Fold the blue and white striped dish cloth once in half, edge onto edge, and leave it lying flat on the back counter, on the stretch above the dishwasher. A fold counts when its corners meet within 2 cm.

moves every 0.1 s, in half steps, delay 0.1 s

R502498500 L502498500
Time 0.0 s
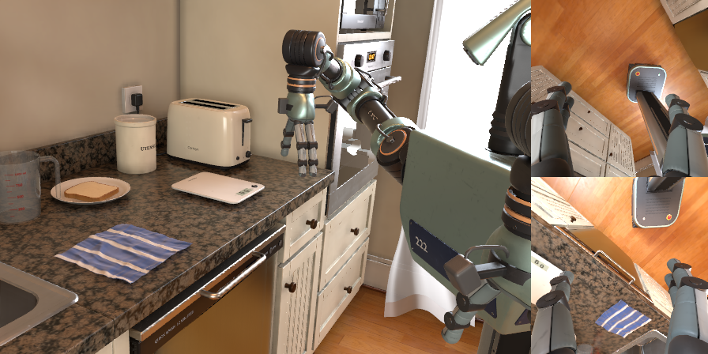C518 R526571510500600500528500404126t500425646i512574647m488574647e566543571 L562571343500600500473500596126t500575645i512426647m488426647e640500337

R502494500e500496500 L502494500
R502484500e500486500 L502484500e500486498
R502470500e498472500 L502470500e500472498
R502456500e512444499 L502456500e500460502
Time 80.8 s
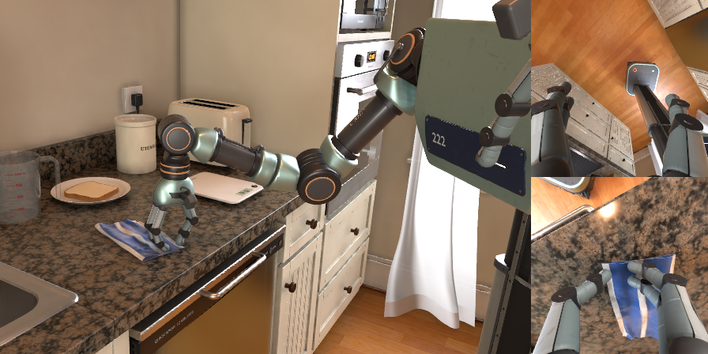C518 R461615492495600499423496436019t500482645i512518646m488517647e538580511 L562523342500600500473500596126t500575645i512426647m488426647e641452337

Rt500508498i500494499m500493498
R498502498t500506498i500495499
R500502498498500502500t500504499i500496499m500496499
R500500500t500501500i500498500m500498500
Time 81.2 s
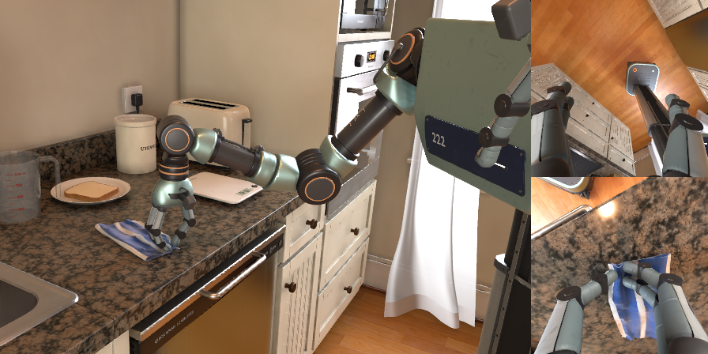C518 R461615491494600499423495436005t500490643i512512644m488511645e538580510 L562523342500600500473500596126t500575645i512426647m488426647e640452337

Rt500499501i500500501m500500501
R502496502
R504490502502500498500t500496501i500503501m500503501
R504480502t500492502i500507501m500507501
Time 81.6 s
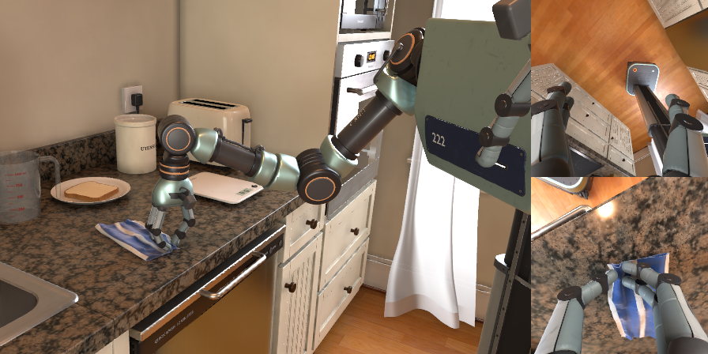C518 R461614492495600499423495436007t500488644i512512645m488511646e538580511 L562523342500600500473500596126t500575645i512426647m488426647e641452337

R504468502504500502500t500491502i500507501m500508501
R506460504506500504500t500491501i500508501m500509501
R504460506508500506500m500506500
R499466510506500506500t500494500i500506500m500506500
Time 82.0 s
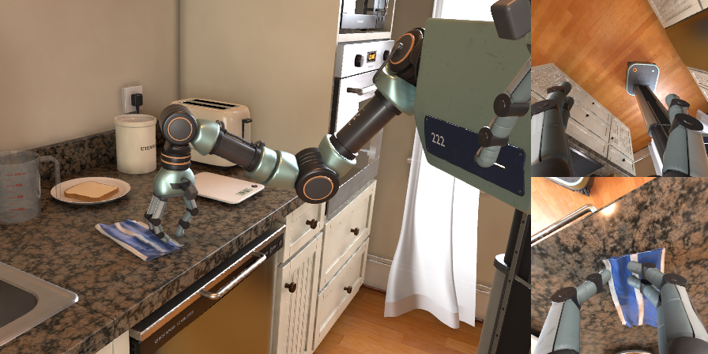C518 R461607493492600503423496436026t500478645i512521646m488521647e537579511 L562523342500600500473500596126t500575645i512426647m488426647e641452337

R497476510504500504500i500504500
R500486508504502502500t500498500
hold
R502498502500500500500
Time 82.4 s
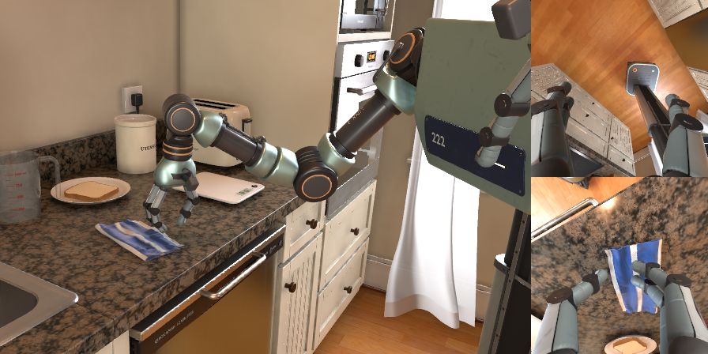C518 R461604494490599505423496436033t500474645i512524646m488524647e536579511 L562523342500600500473500596126t500575645i512426647m488426647e641452337

hold
hold
R498496504500508500500
R494496508498520500500
R487496515496536502500
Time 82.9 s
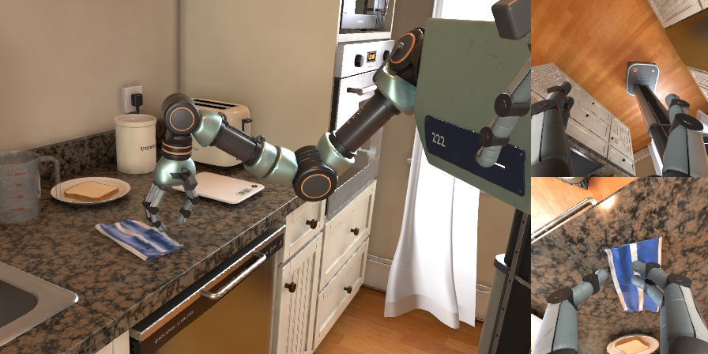C518 R460604495491599505419496442033t500474645i512525646m488525647e535578511 L562523342500600500473500596126t500575645i512426647m488426647e641452337

R479496523494554504500
R473496527492568504500
R470496531492576504500
R468496532492580504500
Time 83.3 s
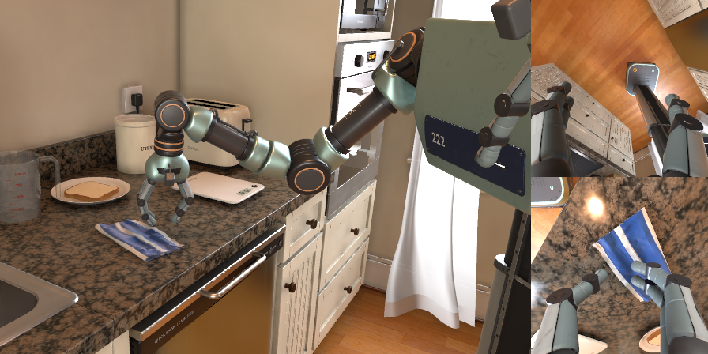C518 R454603500491599505401492486033t500474645i512525646m488525647e531574514 L562523342500600500473500596126t500575645i512426647m488426647e641452337

R470498533492580504500
R470498533494578504500
R470498531494578502500
R468498532494580502500
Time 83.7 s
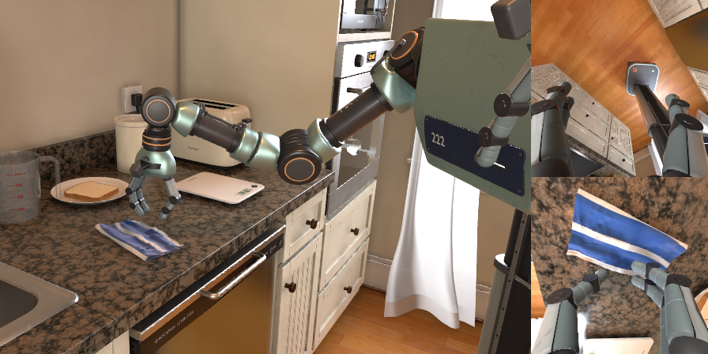C518 R447603507493600504411492544033t500474645i512525646m488525647e526569515 L562523342500600500473500596126t500575645i512426647m488426647e641452337

R468498532494580504500
R468500532494582504500
R470500533494580504500
R470500533494580504500
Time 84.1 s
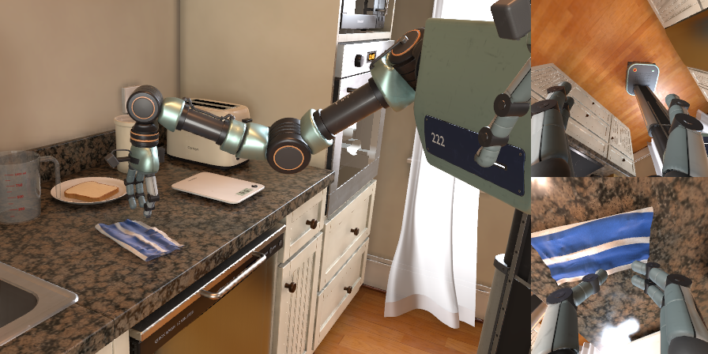C518 R440604514494600503452494587033t500474645i512525646m488525647e521563516 L562523342500600500473500596126t500575645i512426647m488426647e641452337

R470500531494578504500
R470502531496580502500
R470502531496578502500
R473500529496572502500
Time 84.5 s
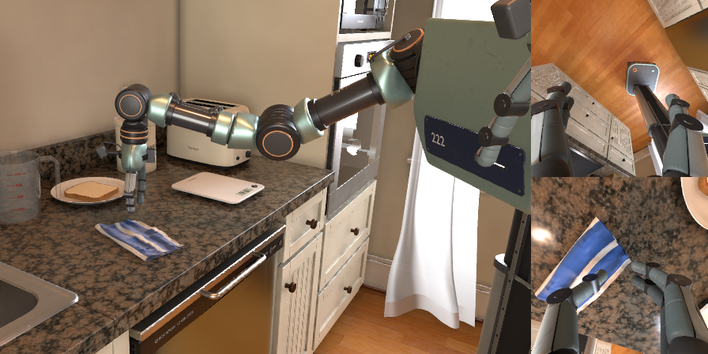C518 R433605520495600503508498600033t500474645i512525646m488525647e515555515 L562523343500600500473500596126t500575645i512426647m488426647e641452337

R477500525496562502500
R485500517498544502500
R491498510500526502500
R498498504500512502500
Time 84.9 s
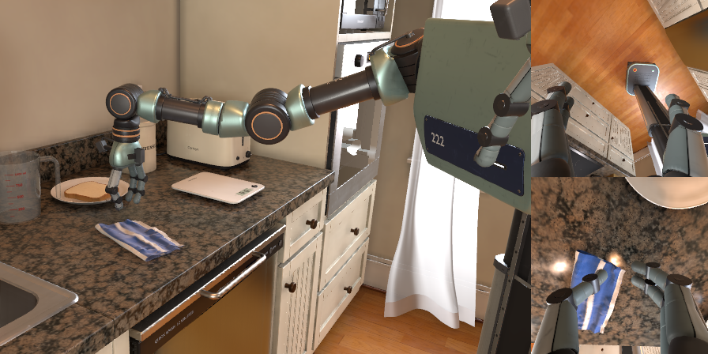C518 R429605524495600503542500591033t500474645i512525646m488525647e511547514 L562523343500600500473500596126t500575645i512426647m488426647e641452337

hold
hold
hold
R504490500500500502500t500496500i500504500m500504500
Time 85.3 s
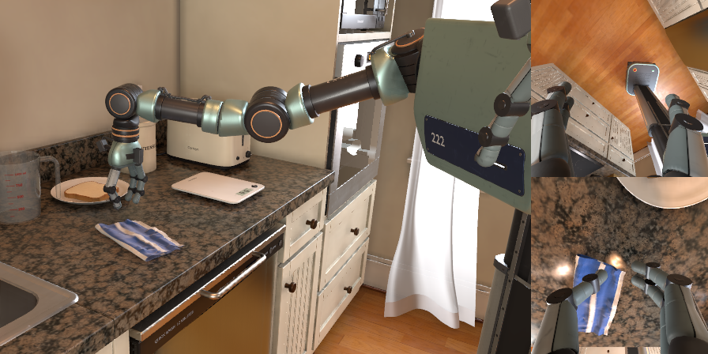C518 R428605525495600503543500590033t500474645i512525646m488525647e511547514 L562523343500600500473500596126t500575645i512426647m488426647e641452337

R508480498502500504500t500487500i500513500m500513500
R514466497502500508500t500480500i500520500m500520500
R520452493501500512500t500475500i500525500m500525500
R531442490501500516500t500473500i500527500m500527500
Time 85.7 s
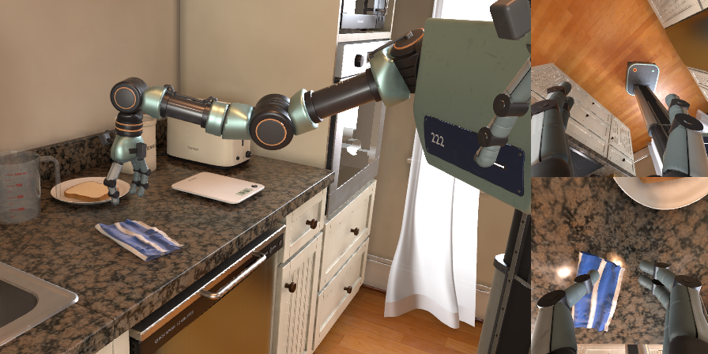C518 R430599524489599504543501590072t500455646i512544647m488544647e515554517 L562523342500600500473500596126t500575645i512426647m488426647e641452337

R539438486503500518500t500473500i500527500m500525500
R545440482503500518500t500480500i500517500m500517500
R549444480501500518500i500511499m500512499
R553452479501500516500i500506499m500507499
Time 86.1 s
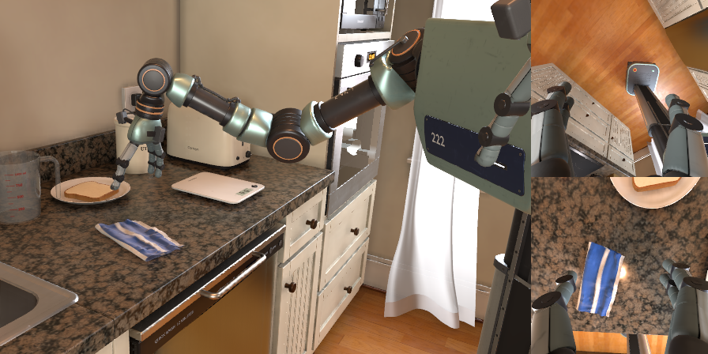C518 R439586520475597506543506590126t500427646i512570647m488570647e525562527 L562523343500600500473500596126t500575645i512426647m488426647e641452337

R557456477501500516500t500498499
R561460475501498516500i500502500
R565464475501498514500
R561472477501500512500
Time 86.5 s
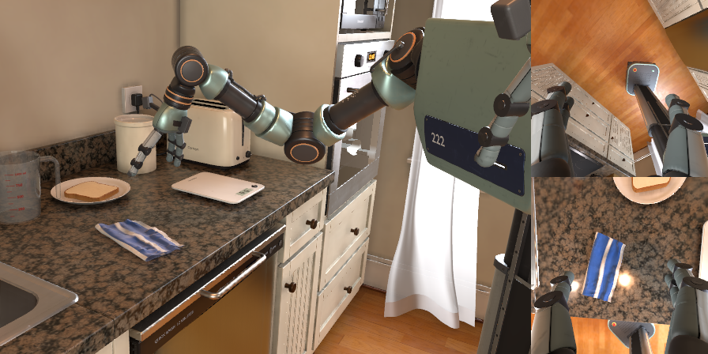C518 R452578515464593507541509591126t500425645i512574646m488574646e536564538 L562523343500600500473500596126t500575645i512426647m488426647e641452337

R551478481501500510500
R535486486502500508500
R523492489500500504500
hold
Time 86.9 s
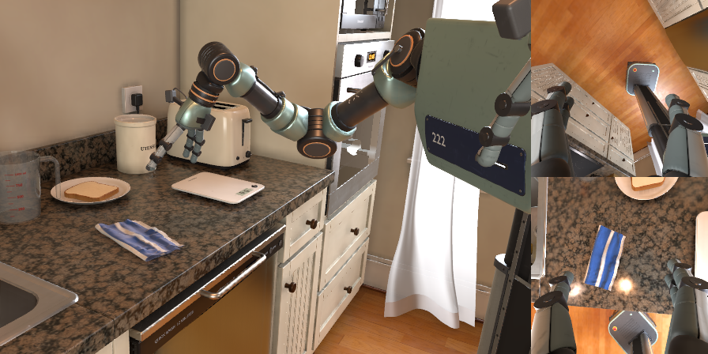C518 R460575512458590508541511591126t500425645i512574647m488574646e541564544 L562523343500600500473500596126t500575645i512426647m488426647e640452337

R504498500
hold
hold
hold
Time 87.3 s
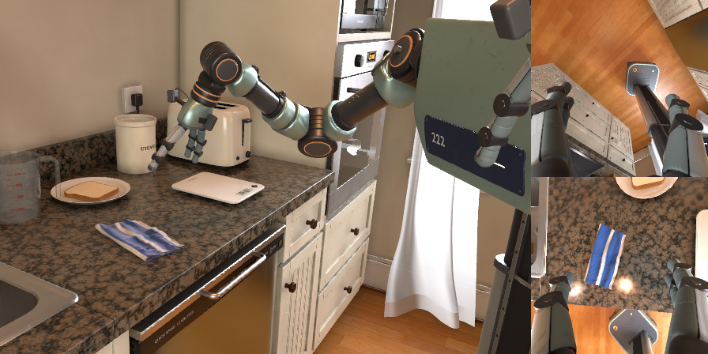C518 R460575512459591508541511591126t500425645i512574647m488574646e541563544 L562523343500600500473500596126t500575645i512426647m488426647e640452337

hold
hold
hold
hold
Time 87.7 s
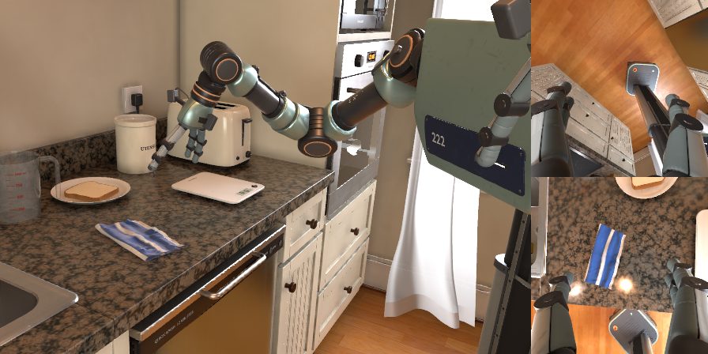C518 R460575512459591508541511591126t500425645i512574647m488574646e541563544 L562523343500600500473500596126t500575645i512426647m488426647e640452337

hold
hold
hold
hold
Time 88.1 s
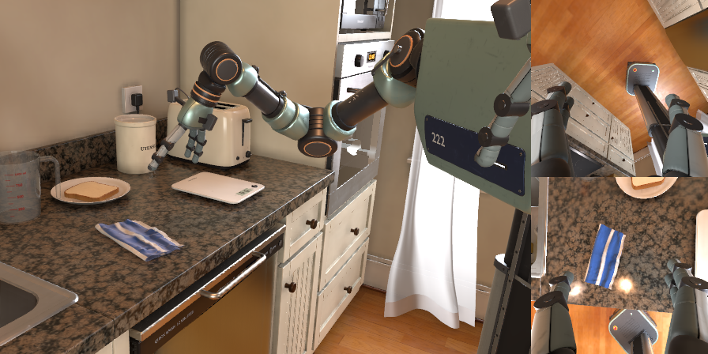C518 R460575512459591508541511591126t500425645i512574647m488574646e541563544 L562523343500600500473500596126t500575645i512426647m488426647e640452337

done
